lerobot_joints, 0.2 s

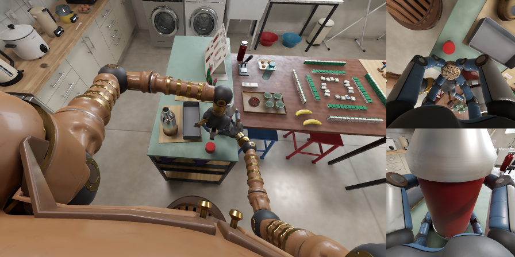R joints 20 5 -30 69 102 -33 28, 752 -3 89, 74 66 -15, 39 -60 -70, 145, tips 0 -85 179, 78 4 179, 5 81 179, -81 -4 179. L joints 33 70 -105 113 65 -85 -7, 542 31 228, 0 0 -100, 0 100 0, 42, tips 0 30 177, 31 0 177, 0 -31 177, -31 0 177. Torso joints 552. Base. Head 16 59. Camera 101 20 980, 49 14 -86, 28 -96 0
{"right_j1.pos": 20.2, "right_j2.pos": 5.4, "right_j3.pos": -30.3, "right_j4.pos": 69.2, "right_j5.pos": 102.3, "right_j6.pos": -32.8, "right_j7.pos": 28.2, "right_grip.pos": 74, "right_thumb_x.pos": 0.0, "right_thumb_y.pos": -84.6, "right_thumb_z.pos": 178.9, "right_index_x.pos": 77.9, "right_index_y.pos": 3.9, "right_index_z.pos": 179.0, "right_middle_x.pos": 5.0, "right_middle_y.pos": 80.5, "right_middle_z.pos": 178.9, "right_ring_x.pos": -80.6, "right_ring_y.pos": -4.2, "right_ring_z.pos": 178.9, "left_j1.pos": 32.9, "left_j2.pos": 69.7, "left_j3.pos": -104.5, "left_j4.pos": 112.5, "left_j5.pos": 65.4, "left_j6.pos": -85.2, "left_j7.pos": -6.6, "left_grip.pos": 21, "left_thumb_x.pos": 0.0, "left_thumb_y.pos": 30.3, "left_thumb_z.pos": 177.5, "left_index_x.pos": 30.6, "left_index_y.pos": 0.1, "left_index_z.pos": 177.4, "left_middle_x.pos": 0.1, "left_middle_y.pos": -31.0, "left_middle_z.pos": 177.3, "left_ring_x.pos": -30.7, "left_ring_y.pos": 0.1, "left_ring_z.pos": 177.2, "t1.pos": 552.0, "forward.pos": 0.0, "left.pos": 0.0, "turn_left.pos": 0.0, "pan.pos": 16.4, "tilt.pos": 59.4}

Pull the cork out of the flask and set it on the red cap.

{"right_j1.pos": 20.1, "right_j2.pos": 5.5, "right_j3.pos": -30.1, "right_j4.pos": 68.8, "right_j5.pos": 103.8, "right_j6.pos": -32.9, "right_j7.pos": 26.6, "right_grip.pos": 67, "right_thumb_x.pos": 2.0, "right_thumb_y.pos": -68.6, "right_thumb_z.pos": 179.9, "right_index_x.pos": 52.0, "right_index_y.pos": -15.1, "right_index_z.pos": 176.0, "right_middle_x.pos": -14.8, "right_middle_y.pos": 53.5, "right_middle_z.pos": 175.9, "right_ring_x.pos": -53.5, "right_ring_y.pos": 14.9, "right_ring_z.pos": 175.9, "left_j1.pos": 32.6, "left_j2.pos": 67.7, "left_j3.pos": -109.6, "left_j4.pos": 109.3, "left_j5.pos": 61.9, "left_j6.pos": -80.3, "left_j7.pos": -12.9, "left_grip.pos": 14, "left_thumb_x.pos": 0.0, "left_thumb_y.pos": 16.6, "left_thumb_z.pos": 170.9, "left_index_x.pos": 9.5, "left_index_y.pos": 0.2, "left_index_z.pos": 167.0, "left_middle_x.pos": -0.3, "left_middle_y.pos": -11.1, "left_middle_z.pos": 168.1, "left_ring_x.pos": -10.3, "left_ring_y.pos": -0.1, "left_ring_z.pos": 167.3, "t1.pos": 551.9, "forward.pos": -0.1, "left.pos": 0.1, "turn_left.pos": 0.0, "pan.pos": 16.4, "tilt.pos": 59.4}
